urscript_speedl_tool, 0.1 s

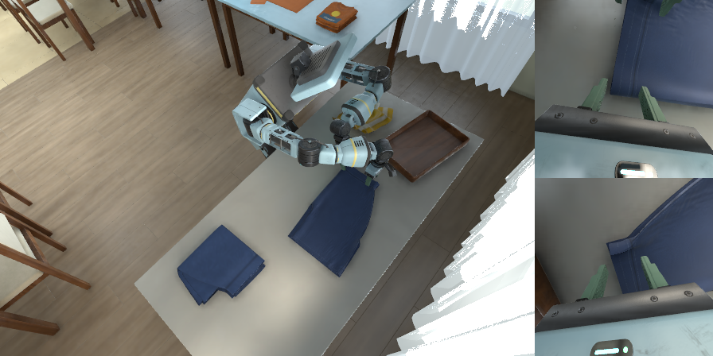R 342 1359 813, -8 99 -8, -68 -11 -72, 58. L 241 1358 906, 20 92 -32, -68 -10 -72, 56. Base. Camera 1404, -9 84 53, 99 11 0

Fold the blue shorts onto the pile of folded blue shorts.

speedl(in_tool([-0.001, -0.001, 0.031, 0.00, 0.00, 0.00]), a=5) # right
rq_move(120) # right
speedl(in_tool([-0.007, -0.002, 0.019, 0.00, 0.00, 0.00]), a=5) # left
rq_move(125) # left
set_base([0.000, 0.000, 0.00])
